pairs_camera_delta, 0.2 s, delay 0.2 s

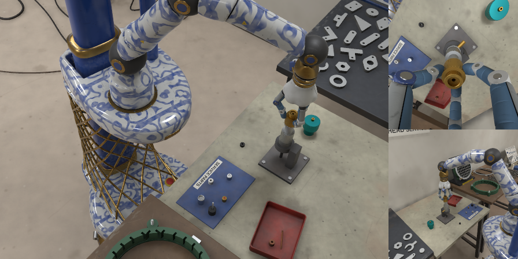R 279 -35 1310, -2 62 79, 91 33 -24, 28, tips 0 -23 146, 22 12 147, -12 13 145. Base. Camera 1213, 2 -62 -78

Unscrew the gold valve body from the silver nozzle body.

position x=+0 y=-4 z=+1 rotation rx=+1.4 ry=-31.9 rz=-40.6 grip=-15 thumb thumb_x=+0 thumb_y=+25 thumb_z=-13 index index_x=-31 index_y=-26 index_z=-24 middle middle_x=+22 middle_y=-16 middle_z=-15 | base forward=+0 left=+0 turn_left=+0.0
